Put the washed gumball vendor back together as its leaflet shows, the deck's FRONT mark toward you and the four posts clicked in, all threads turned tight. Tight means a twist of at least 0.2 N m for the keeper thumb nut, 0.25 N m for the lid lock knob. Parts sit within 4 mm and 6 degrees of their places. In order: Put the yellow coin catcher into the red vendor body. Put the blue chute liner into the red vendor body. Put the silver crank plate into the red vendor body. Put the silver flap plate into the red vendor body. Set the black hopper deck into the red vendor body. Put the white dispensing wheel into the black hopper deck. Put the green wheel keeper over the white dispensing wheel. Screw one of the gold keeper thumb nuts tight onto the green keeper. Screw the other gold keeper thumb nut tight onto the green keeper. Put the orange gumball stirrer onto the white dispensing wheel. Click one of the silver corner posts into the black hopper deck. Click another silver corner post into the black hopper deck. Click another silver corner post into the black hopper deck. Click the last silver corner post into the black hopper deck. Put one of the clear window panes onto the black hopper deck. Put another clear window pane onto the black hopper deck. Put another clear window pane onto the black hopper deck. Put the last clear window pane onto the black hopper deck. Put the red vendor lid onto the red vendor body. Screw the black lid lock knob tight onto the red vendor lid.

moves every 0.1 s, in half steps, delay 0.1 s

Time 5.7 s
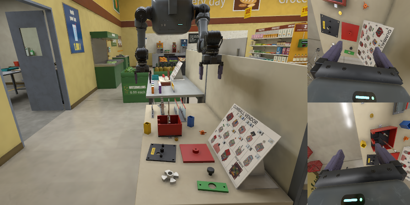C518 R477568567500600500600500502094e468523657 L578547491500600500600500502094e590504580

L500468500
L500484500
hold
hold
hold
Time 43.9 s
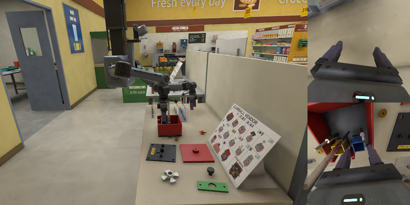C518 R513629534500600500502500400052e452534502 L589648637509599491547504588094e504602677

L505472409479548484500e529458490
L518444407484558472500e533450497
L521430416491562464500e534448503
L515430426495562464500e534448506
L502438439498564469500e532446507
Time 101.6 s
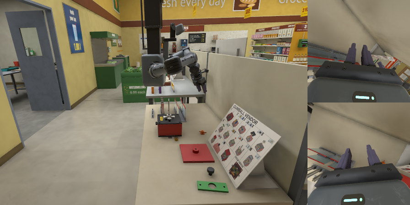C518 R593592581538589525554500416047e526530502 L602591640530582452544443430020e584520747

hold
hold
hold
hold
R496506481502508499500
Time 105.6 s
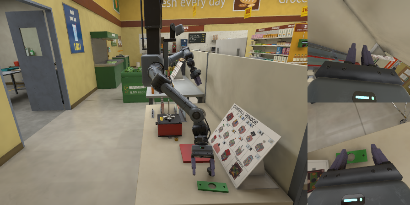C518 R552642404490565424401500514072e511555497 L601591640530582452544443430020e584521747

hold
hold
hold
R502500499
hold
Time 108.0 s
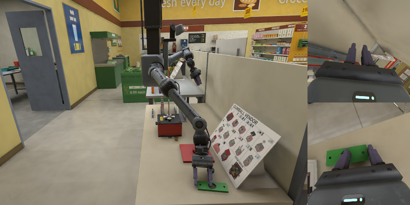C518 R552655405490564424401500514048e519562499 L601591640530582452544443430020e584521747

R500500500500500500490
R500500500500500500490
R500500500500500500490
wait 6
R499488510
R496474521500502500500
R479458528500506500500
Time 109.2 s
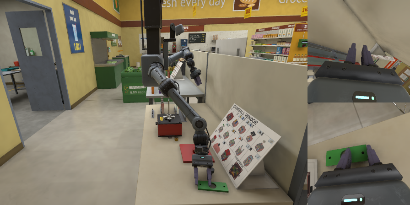C518 R552653406489564424401500514047e515559498 L601591640530582452544443430020e584521747

R458448536500510500500
R433458539500514500500
R411474542500518500500
R401492544500520500500
R396504544501522502500
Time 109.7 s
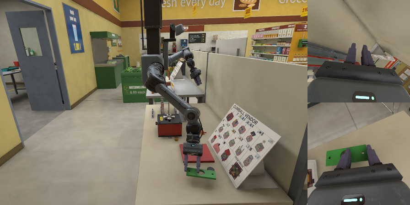C518 R538643416482564425403500524047e496553496 L601591640530582452544443431020e584521747

R396512544501522502500
R396514544500522500500
R394516545500522500500
R397518546500522500500
R408518541500520500500
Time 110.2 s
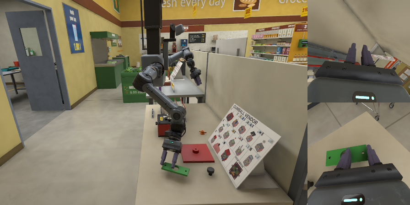C518 R506647430466564431411500545047e476551499 L601591640530582452544443430020e584521747

R422522533501516502500e468502509
R448528521501510502500e487506505
R476530511500506500500e512500493
R493524504e520498491
R498516501e518498494
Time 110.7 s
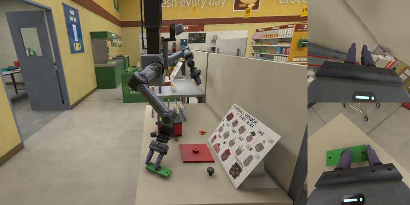C518 R491654436458564436416500554047e475551499 L601591640530582452544443431020e584520747

Re508498498
hold
hold
hold
R502500499500500500515
R500500500
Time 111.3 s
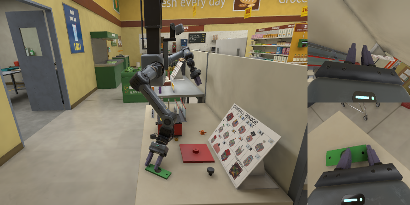C518 R491655436458564436416499554047e476551499 L601591640530582452544443430020e584520746

hold
hold
hold
hold
R501498502
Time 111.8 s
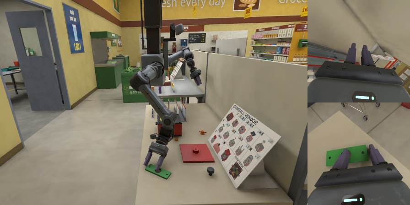C518 R491655436458564436416499554062e476551499 L601591640530582452544443430020e584520746

R510488513
R517476525
R520470530
R516472528
R511484515
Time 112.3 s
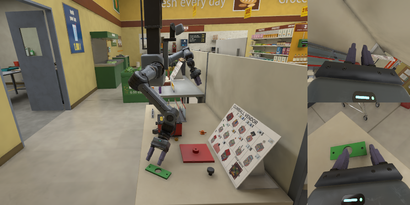C518 R494649442458564436416500554062e474550500 L601591640530582452544443430020e584520747

R503494505500500500500
hold
hold
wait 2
R500496500 L500496500
R500484500e502482499 L500482500e500484500
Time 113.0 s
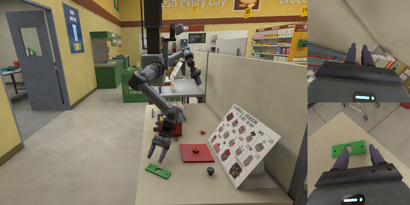C518 R495648443458564436416500554062e473550500 L601591640530582452544443430020e584520747

R499468498e502464499 L500466500e500466500
R502456499e498458501 L502456499e500456500
R502450499e494458501 L500452500e498454501
R500450500e496456500 L500450500e498454501
R500460500e502456499 L500458500e500458500
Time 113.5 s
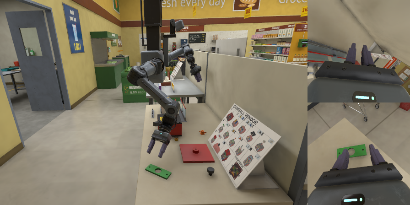C518 R495637443458564436416500554062e472539500 L601580640530582452544443430020e584509747

R500474500e510460497 L500474500e503466498
L500490500
R500498500
hold
hold
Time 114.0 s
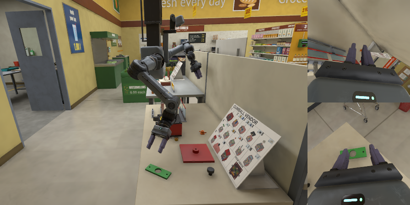C518 R495632443458564436416500554062e473534500 L601575640530582452544443430020e584504746

hold
B498500499
B491497491
B479493477
B465489463
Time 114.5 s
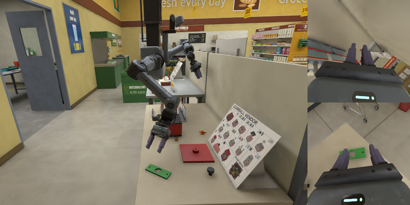C518 R490632443457564437417500556062e464534500 L599574638530582451542443430020e583504743

B454487453
B447486446
B444485443
B447485445
B454487452
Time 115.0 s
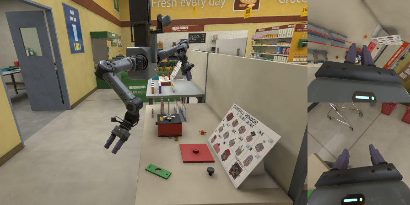C518 R428632445446564445428500570062e418534505 L571575618520582447530443423020e574504726

B463490462
B476493475
B490497489
hold
hold
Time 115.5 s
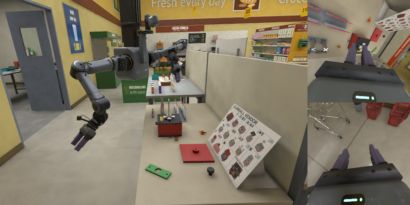C518 R385632454440564452437500578062e383534514 L548575607513582445520443420020e566504713

hold
hold
hold
hold
hold
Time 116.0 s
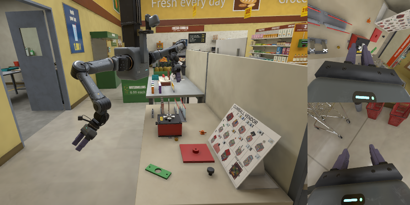C518 R387632453440564452437500578062e384534514 L549575607514582445520443420020e566504713

hold
R512502497502494499500
R528502493502486496500
R547504489506478494500
R560508488508470493500
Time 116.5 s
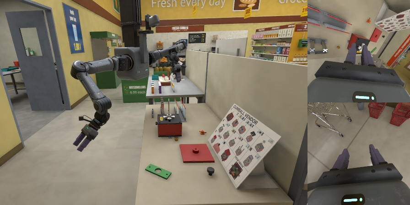C518 R390632452443565450434500575062e383533514 L549575607514582445520443420020e566504713

R568508486508466491500
R573508486509464492510
R573508486509464492500e490498506
R573508486511464491500
R572508488512464493500
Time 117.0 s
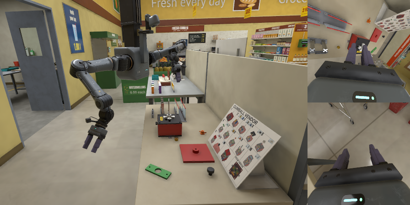C518 R408635449466573441413499550063e381532516 L549575607514582445520443420020e566504713

R572508488511464496500
R574508487511464496500
R572508488511464496500
R570506489512464497500
R568508490512464497500e515508489
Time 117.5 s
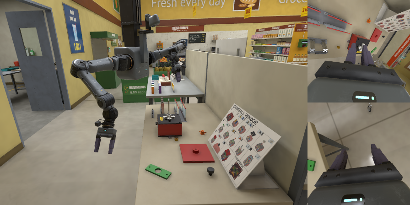C518 R429637445489581442402500517072e384531514 L549575607514582445520443420020e566504713

R571508491512466497500e520512486
R569506492513466499500
R571506491513464502500
R568508490513464502500
R568508490513466502500
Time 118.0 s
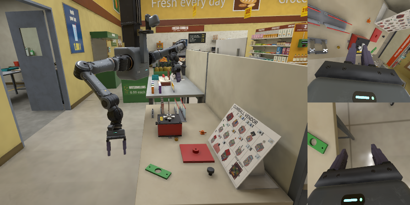C518 R448639443508588453401500483072e391534509 L549575607514582445520443420020e566504713

R569506492511466503500
R568506493512464505500
R565508492512464505500
R567508491510466506500
R565506492509466508500
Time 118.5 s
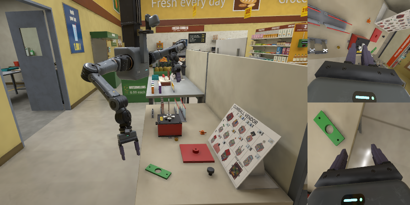C518 R467641440519593468413500450072e405537503 L549575607514582445520443420020e566504713

R567506491509464508500
R567506491509464508500
R563506493509466508500
R558506492507468508500
R544506493504476507500e576506500
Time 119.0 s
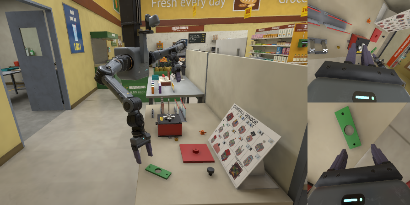C518 R486643438519597484435500424072e428541499 L549575607514582445520443420020e566504713

R530504496503484505500
R515500498
hold
R497500499500500500500
R500500500
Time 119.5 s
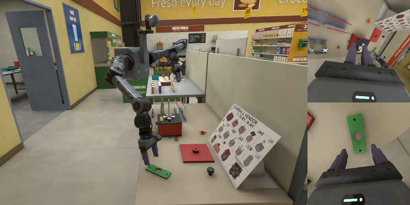C518 R493644437518598489446500416072e440542499 L549575607514582445520443420020e566504713

hold
hold
hold
hold
R500514500
R500530500
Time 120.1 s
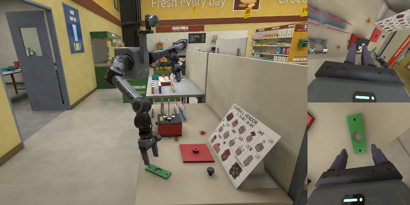C518 R493644437518598489446500416072e440542499 L549575607514582445520443420020e566504713

R502544499
R502550499
R500542500
R500526500
R499512498
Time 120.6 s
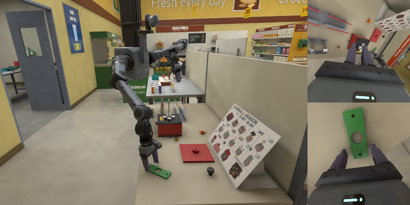C518 R493655437518598489446500416072e446549501 L549575607514582445520443420020e566504713

hold
hold
R501500502500500500460
R501500502500502500460
R500500500500500500460
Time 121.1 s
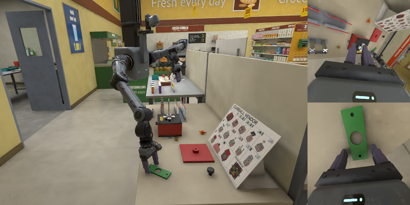C518 R493656437518598489446500416072e446550501 L549575607514582445520443420020e566504713

hold
hold
hold
hold
hold
R500500500500500500460
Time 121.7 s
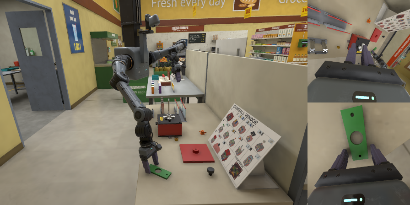C518 R493656437518598489446500416061e446550501 L549575607514582445520443420020e566504713

R500500500500500500460
R500500500500500500490
R500500500500500500490
R500500500500500500490
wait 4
R499486503500502500500
R500468512500504500500
R505448529500508500500
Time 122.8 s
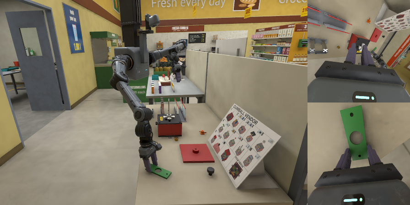C518 R493654438518598489445500417049e443547500 L549575607514582445520443420020e566504713

R510436550500512500500
R517434569500516500500
R522436582501520502500
R524436585503520501500
R524436585502520499500
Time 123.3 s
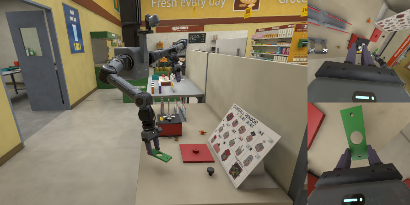C518 R496639453516598486435499424049e429538498 L549575607513582445520443420020e566504713

R522438586500522500500
R522440586501522502500
R524440585503520501500e506480499 Le499500498
R524438585503520501500e517480497
R524436585501522502500e525484499
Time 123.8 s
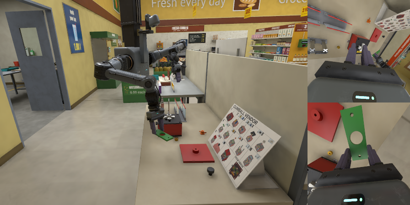C518 R503621477513598483421500439049e424533499 L549575607514582445520443420020e566504713

R524438585501522502500e534476499
R525440587501520502500e541458499
R523438588501522502500e549446501
R522438586501522502500e554436506
R525438587503522501500e558424513
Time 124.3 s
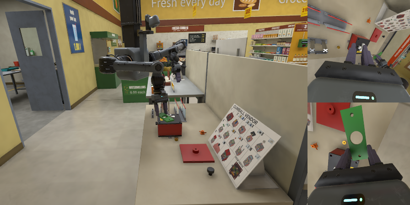C518 R509603501510598481410500456049e433524498 L549575607513582445520443420020e566504714

R525438587501522502500e563416521
R522440586501522502500e565408532
R523452591501522502500e566406543
R526464596501522502500e573408555
R526480601501524502500e580414567
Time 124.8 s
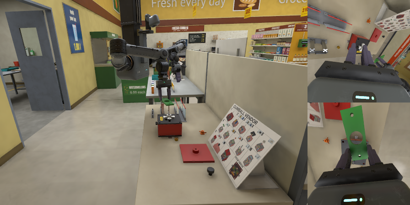C518 R516587525506598479403501476049e450501506 L549575607514582445520443420020e566504713

R526496601500526500500e581434568
R522518586500522500500e577472553
R518538568503516501500e572506537
R512568541503510501500e560530516
R505592516e550546503
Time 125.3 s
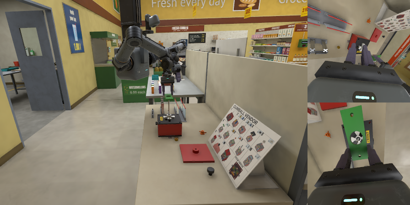C518 R522589550501598479400500496049e472488521 L549575607514582445520443420020e566504713

R500602504e543568491
R501596502
R500574500
R500546500
R499522498
